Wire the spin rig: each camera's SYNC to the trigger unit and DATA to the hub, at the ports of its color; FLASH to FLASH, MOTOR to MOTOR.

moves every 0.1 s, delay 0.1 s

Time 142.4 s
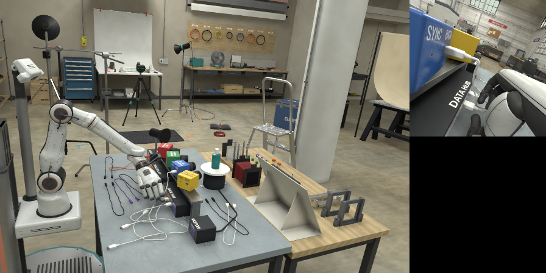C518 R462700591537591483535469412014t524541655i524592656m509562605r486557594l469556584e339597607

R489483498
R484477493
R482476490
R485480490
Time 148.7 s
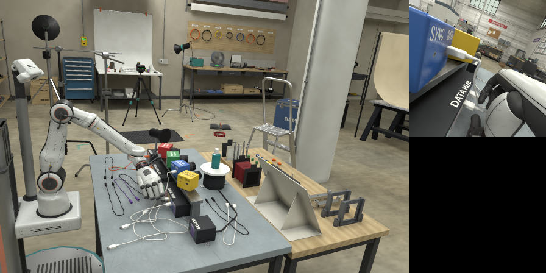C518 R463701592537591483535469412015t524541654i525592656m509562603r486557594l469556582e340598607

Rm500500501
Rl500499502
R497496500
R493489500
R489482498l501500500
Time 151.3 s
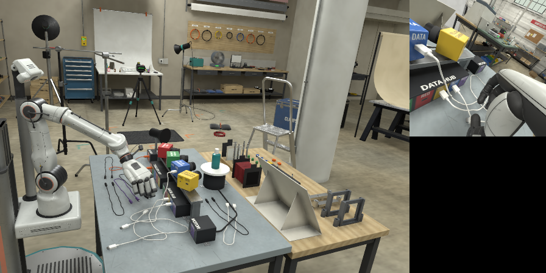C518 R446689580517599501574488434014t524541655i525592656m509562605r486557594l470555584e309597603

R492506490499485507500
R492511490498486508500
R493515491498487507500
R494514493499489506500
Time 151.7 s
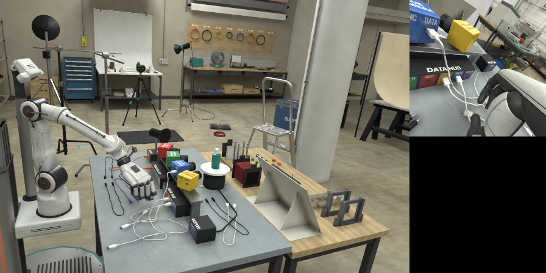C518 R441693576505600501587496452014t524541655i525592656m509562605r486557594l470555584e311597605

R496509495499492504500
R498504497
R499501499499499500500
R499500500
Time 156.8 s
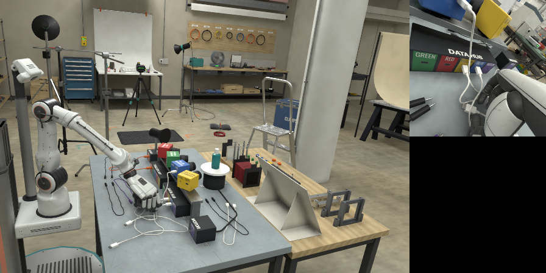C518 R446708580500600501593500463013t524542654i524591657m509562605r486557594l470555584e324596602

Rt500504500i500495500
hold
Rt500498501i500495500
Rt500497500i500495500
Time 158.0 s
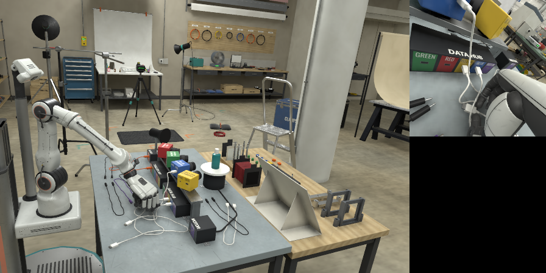C518 R446708580500600501593500463006t524542654i526577657m509561605r486557594l470555584e324596602

Rt500504500i500499499
Rt501507499i501497498m500500499r500500498l500500499
Rt501508499i501496498m500500495r500500496l501500496
Rr500500496
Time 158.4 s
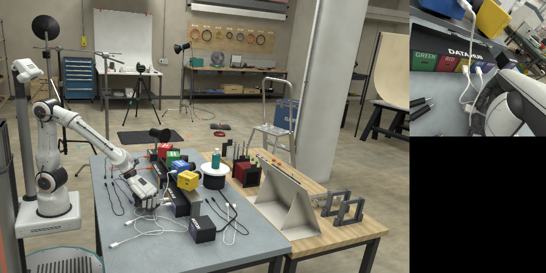C518 R446708580500600501593500463003t524544655i527576657m509562603r486557592l470555583e324596602

Rm500500495r500500496l501501496
Rm500500496r500500496l501501496
Rt500505498i500496498m500500496r500500496
Rm500500496r500501496l500501497
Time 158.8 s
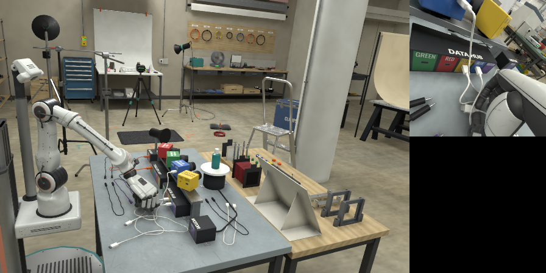C518 R446708580500600501593500463001t524546655i527575657m509562597r486557587l470556578e324596602

R500500498t501507498i501494498m500500496r500501497l500501497
R500499491t501509497i501492496m500501496r500501497
R500498484t501507498i501494497m500501496r499501497l500501497
R500497480i501494497m500501497r499501497
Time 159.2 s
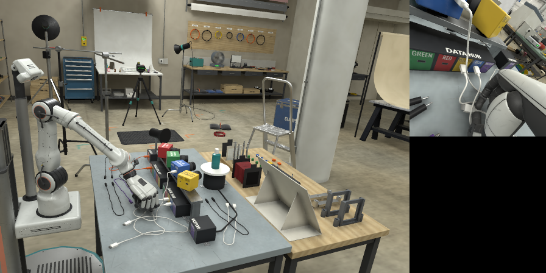C518 R446708577500600501593500463000t524548655i527574656m509563592r486558583l470558575e324596602

R500496479500499500500t501508497i501494497m500501497l500501498
R499494483500497500500t500507498i501494498r500502498l500501499
R497491489499495500500t500508498i501493497m500501499l500501499
R495488496499493499500t501510497i502492496r500502498
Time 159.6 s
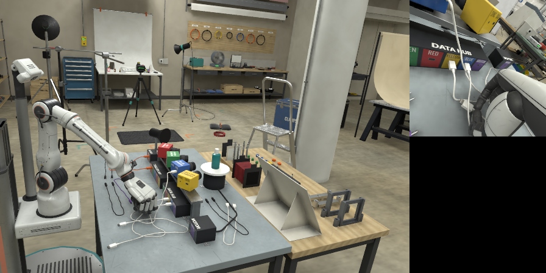C518 R445706570500600501594501467000t525552654i527571656m509564589r486559581l469559573e324596602

R495488501500492499500t501511495i502490494r500502499
R495489502500491500500t501512495i502489493
R496489502500491501500
R495488503500491500500
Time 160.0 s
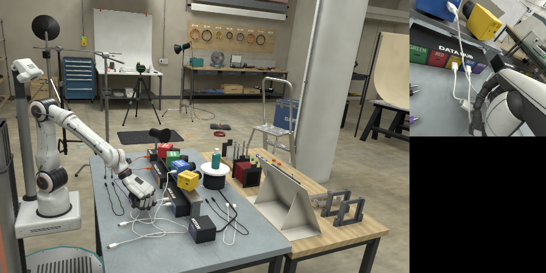C518 R444701570500600500598500480000t525552655i529571656m509564589r486561580l469559572e321596603

R495488503500492500500
R496490502501493500500
R497492502501494500500
R498495501
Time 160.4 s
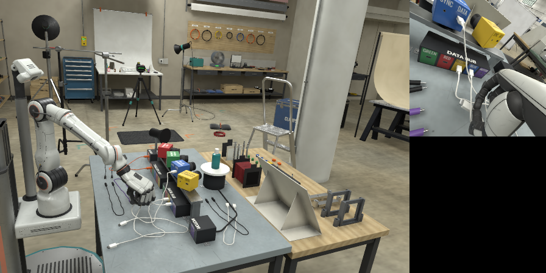C518 R442696572501600500600499491000t525553655i529571656m509564589r486561580l469559572e318596604

hold
R499500500501499501500
hold
R500500500500500500500
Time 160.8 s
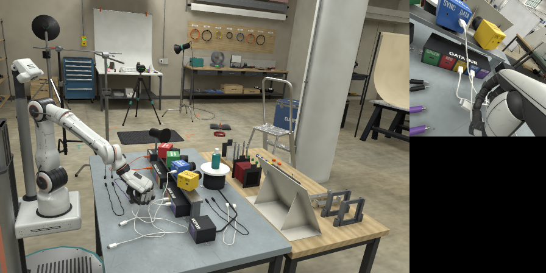C518 R442696572500600501600500493000t525553655i529571656m509564589r486561580l469559572e319596604

R500499500
hold
hold
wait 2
R500498499497500500500
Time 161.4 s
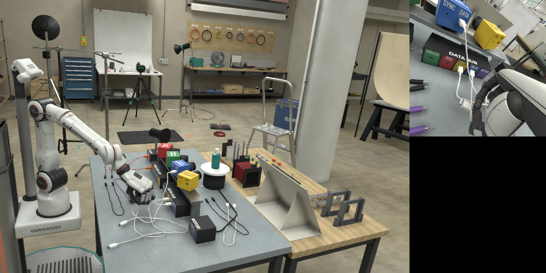C518 R442696572500600501600500492000t525553655i529571656m509564589r486561580l469559572e319596604

R500497498493500500500
R500496497491500500500
R500496496491500500500
R501495497491500500500
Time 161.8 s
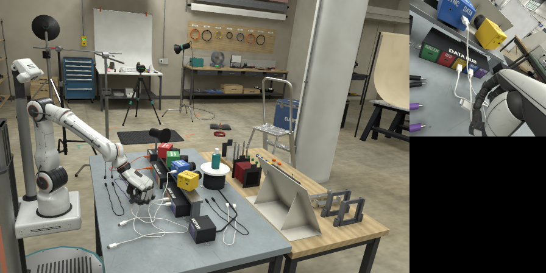C518 R442695570499599489600500492000t525553655i529571656m509564589r486561580l469559572e317596604

R501496497491500501500
R501496497490500501500
R501496496490500500500
R500495496491499500500
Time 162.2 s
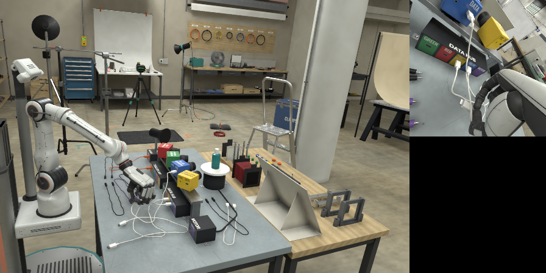C518 R442693567498597475600500491000t525553655i529571656m509564589r486561580l469559572e315596604

R500496496491499500500
R500497496490500500500
R501497497490500501500
R500495496491499501500
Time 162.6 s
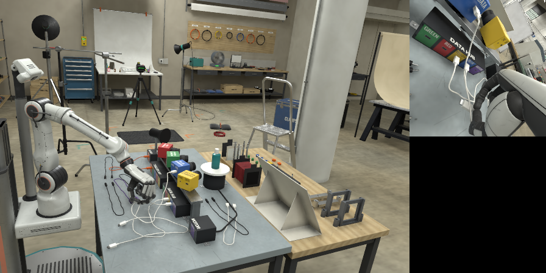C518 R442691565497592462600500492000t525553655i529571656m509564589r486561580l469559572e315596604

R499493495491498500500
R496487495493496500500
R493481494496493500500
R491477493499491500500
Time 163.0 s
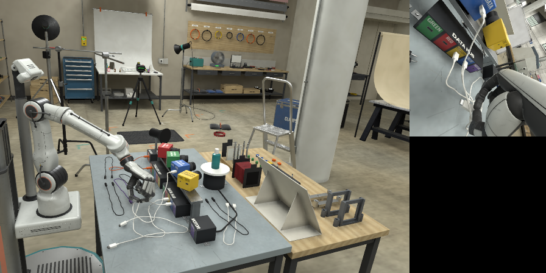C518 R441686562500588452600500498000t525553655i529571656m509564589r486561580l469559572e311597604

R490478494500491500500
R491480495500492500500
R492482495500493500500
R496489497
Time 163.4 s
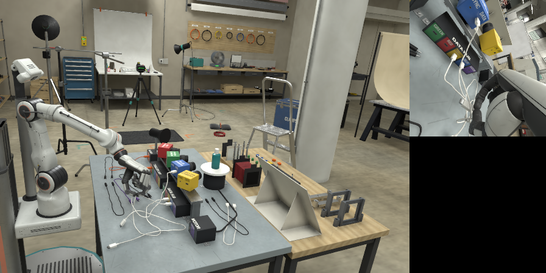C518 R437677560506588452599499511000t525553655i529571657m509564589r486561580l469559572e303598607

R499496499
hold
hold
R500501499498503501500
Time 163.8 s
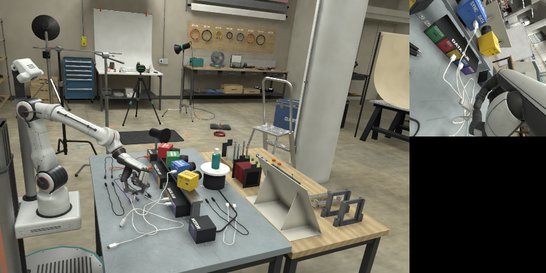C518 R437676560506588453599499512000t525553655i529571657m509564589r486561580l469559572e303598608

R502502499496506500500
R504503499493508499500
R504503498492510500500
R505504498491511500500
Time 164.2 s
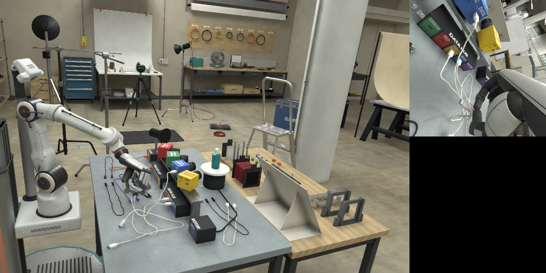C518 R438677558500584445600500500000t524553655i529571656m509564589r486561580l469559572e306597605

R506504498490511500500
R506503498490511500500
R505503498491511501500
R505504497491511501500
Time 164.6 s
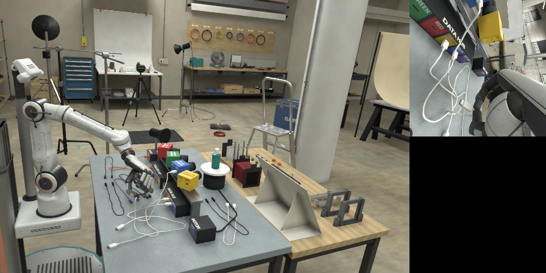C518 R440678557488576435598500482000t524553655i529571656m509564589r486561580l469559572e316596603

R506504497490511502500
R506504497490511502500
R506504498491511503500
R506504497491511503500
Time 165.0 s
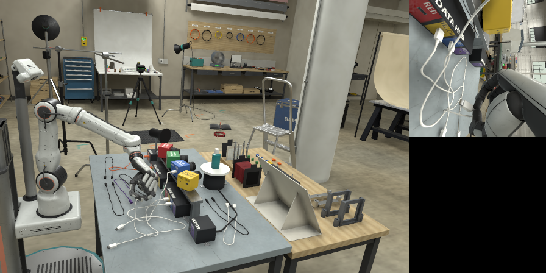C518 R442680555475566429594499466000t524553655i529571656m509564589r486561580l469559572e330596603

R506505497491511504500
R505505496491511504500
R505504496492510504500
R504503496493509504500
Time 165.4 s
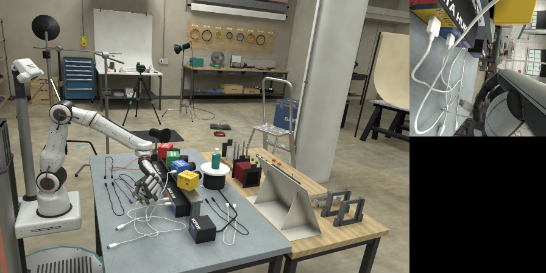C518 R443681553459556428587500451000t524553655i529571656m509564589r486561580l469559572e346599605

R503503497495507503500
R501502499497503502500
hold
hold
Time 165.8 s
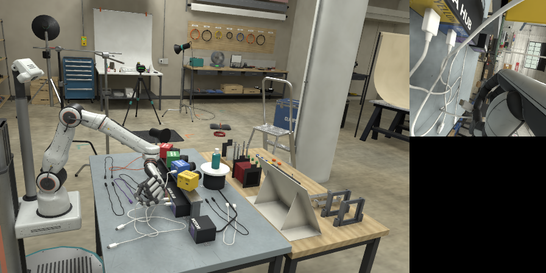C518 R444682553453551428584500445000t524553655i529571656m509564589r486561580l469559572e352601605

hold
R498500502503498498500
R497500504506495496500
R494500505509492495500
